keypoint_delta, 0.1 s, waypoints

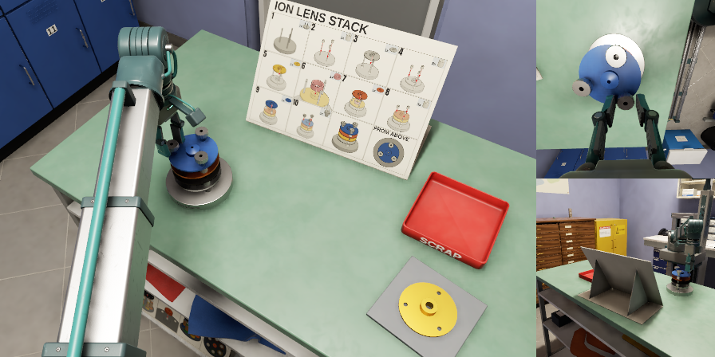R -218 699 653, 0 100 0, -55 0 -83, 33. Camera 845, -2 78 62, 100 3 0

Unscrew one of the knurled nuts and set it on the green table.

R500501500523500467478500532
